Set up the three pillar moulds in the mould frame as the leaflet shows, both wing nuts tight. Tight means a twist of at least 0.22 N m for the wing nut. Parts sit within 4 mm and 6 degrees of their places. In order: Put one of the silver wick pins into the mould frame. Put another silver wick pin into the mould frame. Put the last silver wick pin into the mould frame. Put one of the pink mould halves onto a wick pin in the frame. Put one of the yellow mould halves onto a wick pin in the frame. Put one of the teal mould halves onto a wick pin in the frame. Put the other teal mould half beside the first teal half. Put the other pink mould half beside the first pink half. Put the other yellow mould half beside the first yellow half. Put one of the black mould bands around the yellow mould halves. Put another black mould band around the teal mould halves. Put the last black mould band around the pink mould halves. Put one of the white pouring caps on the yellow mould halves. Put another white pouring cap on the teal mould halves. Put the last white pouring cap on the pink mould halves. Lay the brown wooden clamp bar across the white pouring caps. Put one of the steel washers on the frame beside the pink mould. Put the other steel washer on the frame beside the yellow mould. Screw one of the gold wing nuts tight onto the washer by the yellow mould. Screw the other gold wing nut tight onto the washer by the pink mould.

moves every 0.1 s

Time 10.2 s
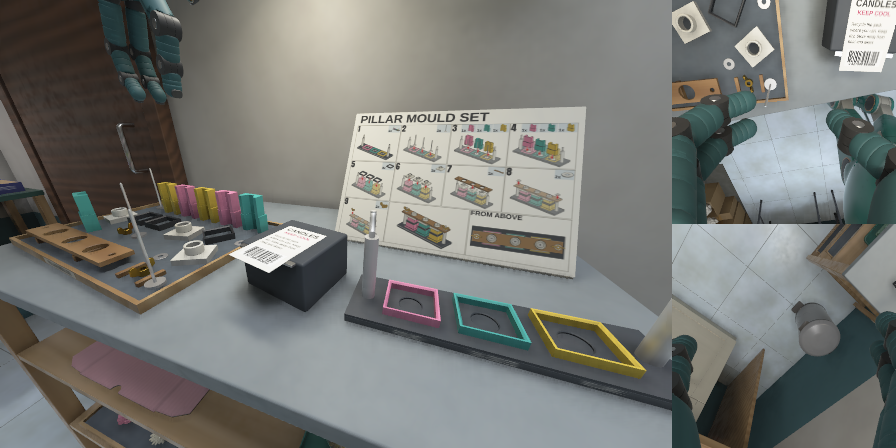C522 R598477211500600499460501592126t500425646i512574647m488574647e601443142 L442488329500600501582500443049t500539646i512474647m488474647e380443295 E540522

L448523526t500488500i500506500m500506500
L448524526500498501500t500488499i500506499m500506499
L448524526500497501500t500487499e491501482
L448524527501497501500t500498499e493503487
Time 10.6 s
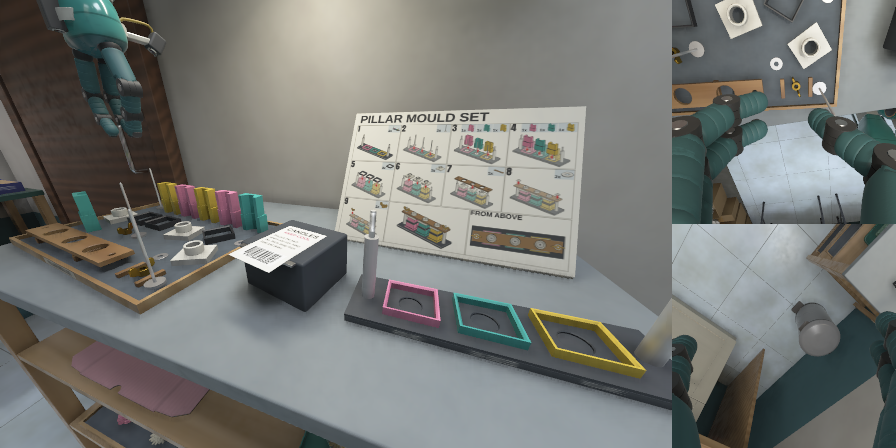C522 R598477211500600499460501592126t500425646i512574647m488574647e601443142 L420498341500600500585500447027t500525645i512481646m488481646e373443284 E540522

L449524526501498501500t500496499i500505499m500505499
L449524526501498501500t500495500i500501500m500501500
L449524526501498500500t500496500
L454522523501498500500t500496501
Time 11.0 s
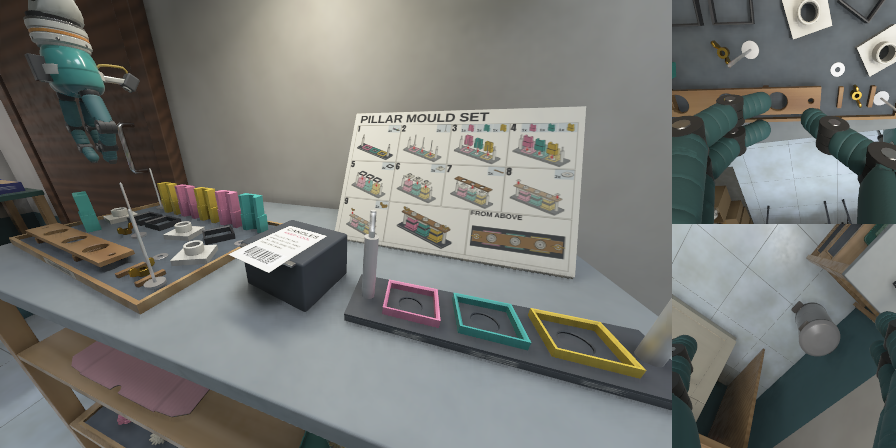C522 R598477211500600499460501592126t500425646i512574647m488574647e601443142 L397509353500600500586500450022t500521645i512482646m488482646e373443282 E540522

L461520520501498501500t500499500i500501500m500501500e502505508
L474516514t500495498i500505499m500505499
L487512508t500498499i500501500m500501500
L495506503t500500501i500499501m500499501
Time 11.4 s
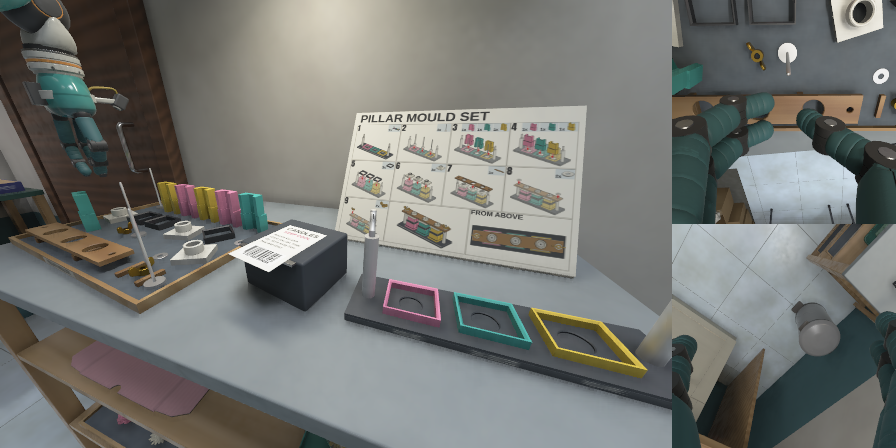C522 R598476211500600499460501592126t500425646i512574647m488574647e601443142 L387515358500600501587501451016t500518644i512485646m488485646e373444285 E540522

L499502501i500497501m500497501
L500500500500499500500t500501501
hold
L502501501
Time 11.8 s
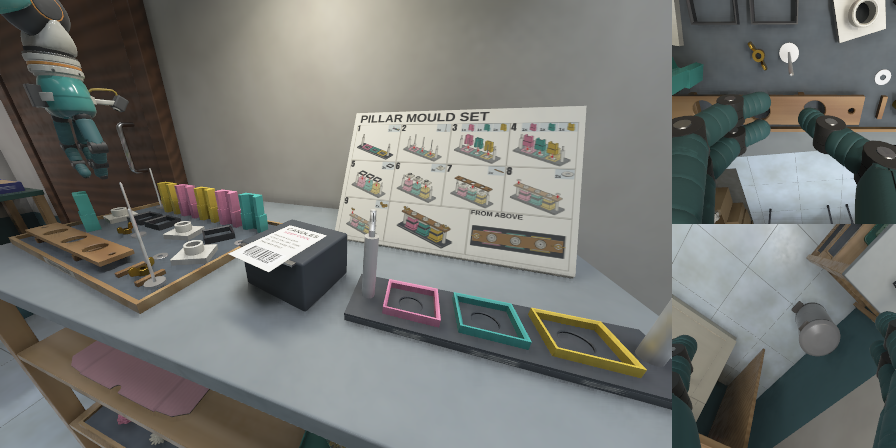C522 R598476211500600499460501592126t500425646i512574647m488574647e601443142 L387516358500600501587501451020t500519646i512482647m488482647e374444286 E540522

L506504506
L508509511
L507514510
L505518506
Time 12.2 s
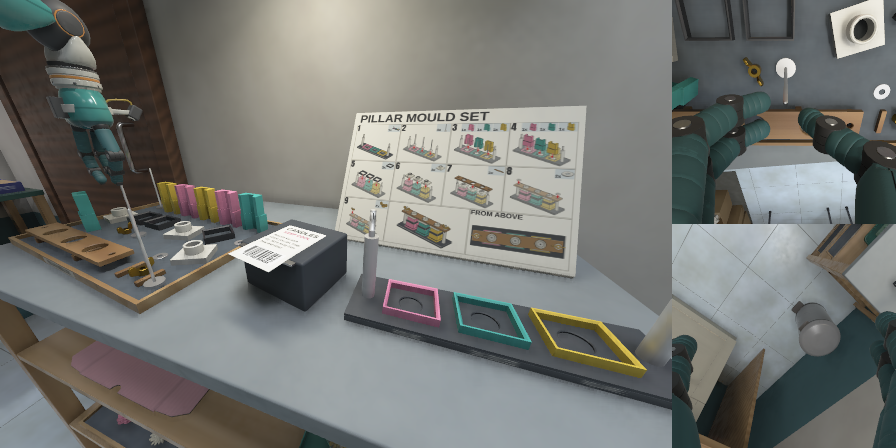C522 R598476211500600499460501592126t500425646i512574647m488574647e601443142 L390520362500600501587501451020t500519646i512482647m488482647e376445290 E540522

L502519502
L500518501
L500510500
L500503500
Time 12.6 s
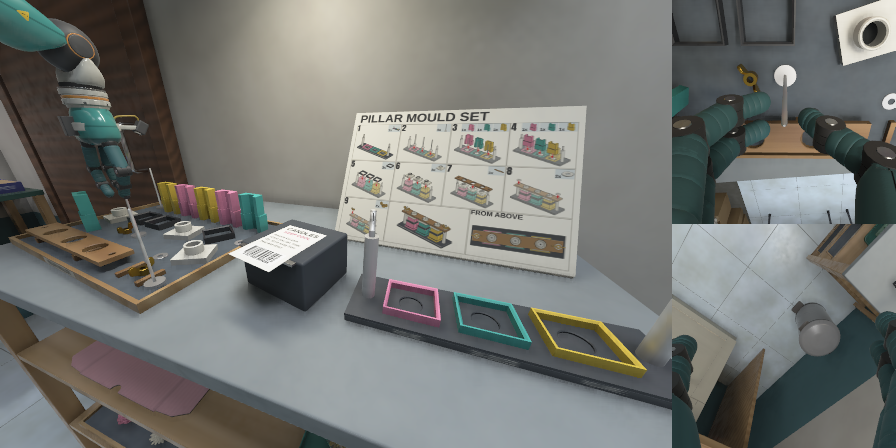C522 R598476211500600499460501592126t500425646i512574647m488574647e601443142 L391526362500600501587501451020t500519646i512482647m488482647e377445292 E540522

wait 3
L500500499
hold
L500500500
hold
hold
Lt500498501i500502501
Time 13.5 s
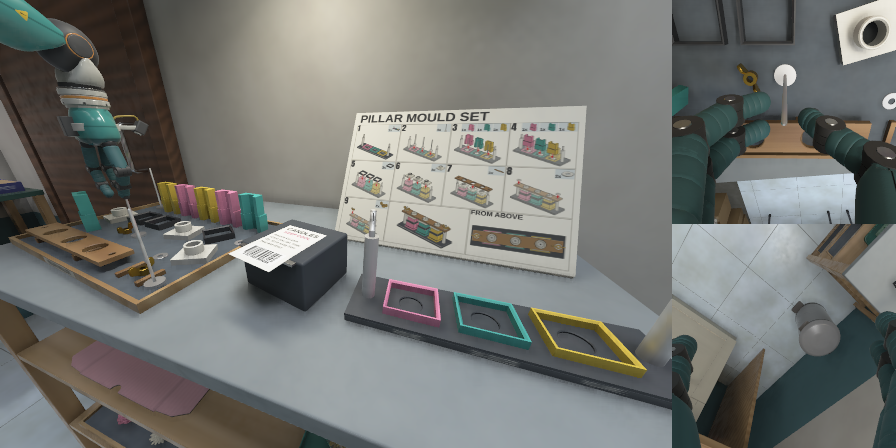C522 R598476211500600499460501592126t500425646i512574647m488574647e601443142 L391526362500600501587501451020t500519646i512482647m488482647e377445292 E540522

Lt500493498i500505499
hold
Lt500493497i500505498
Lt500494498i500505498
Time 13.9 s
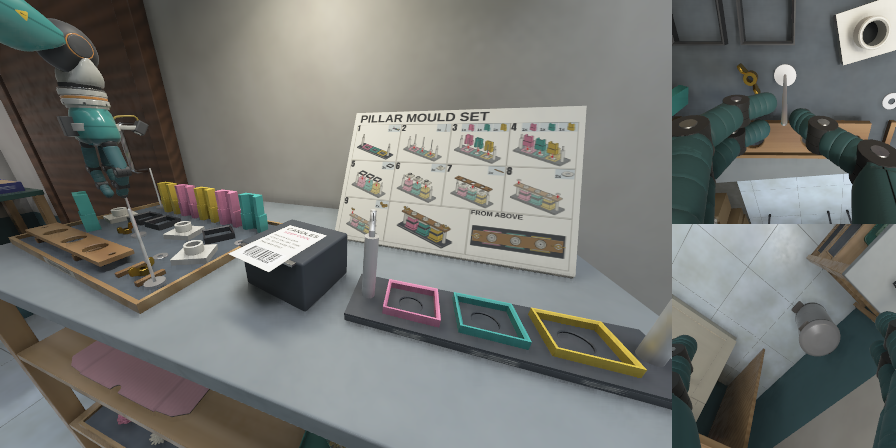C522 R598476211500600499460501592126t500425646i512574647m488574647e601443142 L391526362500600501587501451010t500512643i512487646m488482647e377445292 E540522

Lt500495498i500505498
Lt500495499i500505498
Lt500496499i500505498
Lt500496499i500504498
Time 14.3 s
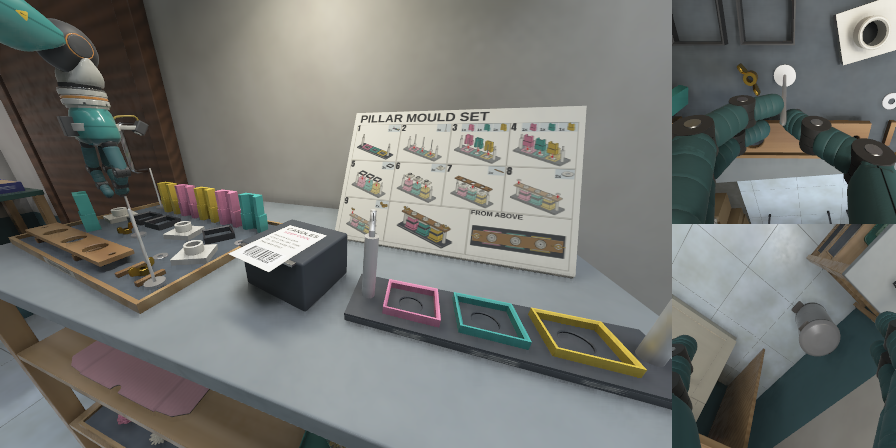C522 R598476211500600499460501592126t500425646i512574647m488574647e601443142 L391526362500600501587501451003t500507642i512492644m488482647e377445292 E540522

Lt500495499i500504498
Li500504498
hold
L500498500
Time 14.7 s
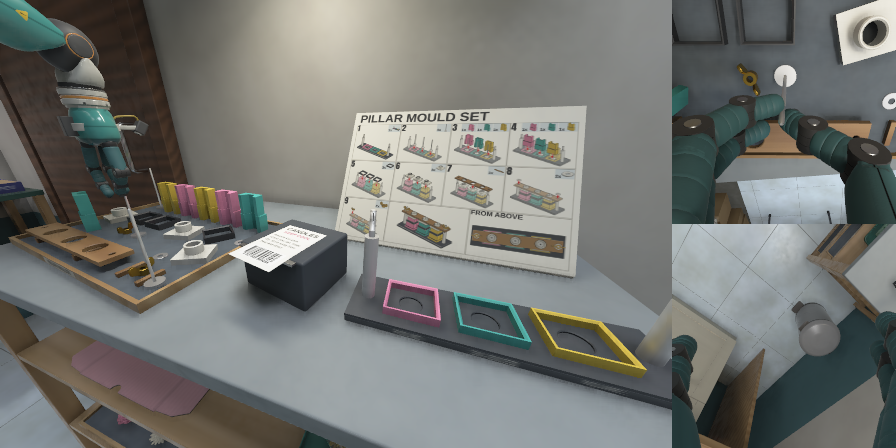C522 R598476211500600499460501592126t500425646i512574647m488574647e601443142 L391526362500600501587501451001t500505642i512492644m488482647e377445292 E540522

L500492500
L501484499
L505476496
L512471493
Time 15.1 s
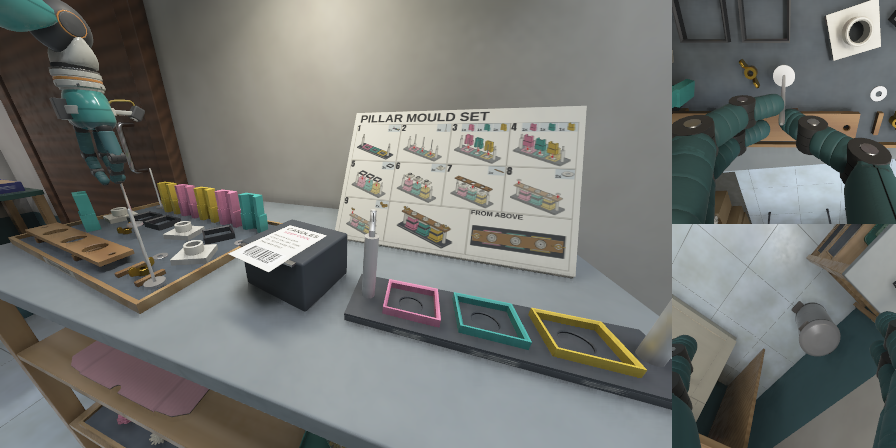C522 R598476211500600499460501592126t500425646i512574647m488574647e601443142 L392518361500600501587501451001t500505642i512492644m488482647e376444290 E540522

L522471487500499500500e494500488
L531474481e493501488
L540479476500499500500
L545483472
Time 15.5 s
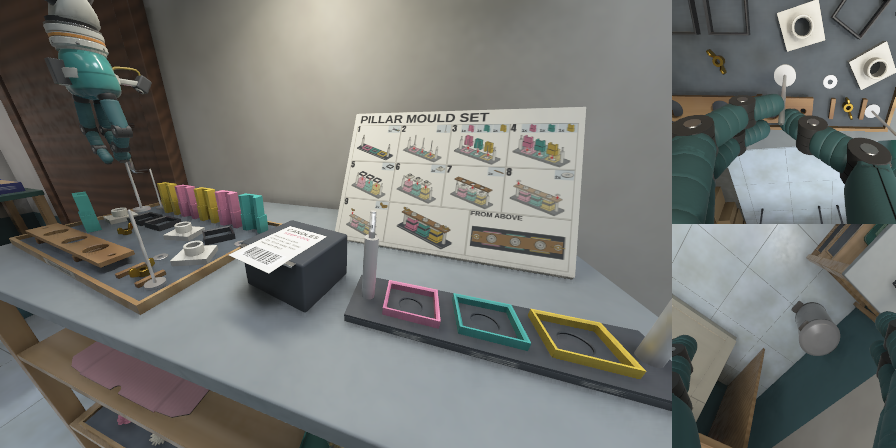C522 R598477211500600499460501592126t500425646i512574647m488574647e601443142 L407508352499600502588502453001t500505642i512492644m488482647e373444285 E540522

L547489471499499499500
L548492471499498499500
L548495470e503502507
L548497470499499499500e505503511
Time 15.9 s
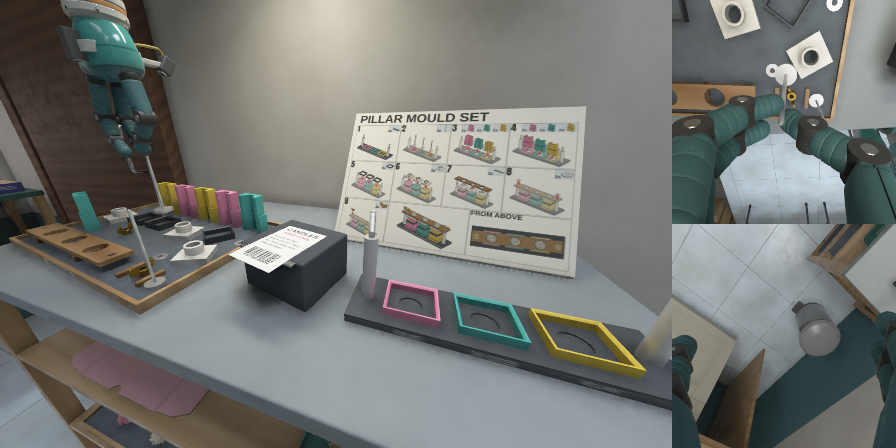C522 R598477211500600499460501592126t500425646i512574647m488574647e601443142 L428504338499600502589502454001t500505642i512492644m488482647e374443285 E540522

L549498471499499499500e508501517
L550499471e512500522
L551499472500498499500e517500528
L551500473e522502533
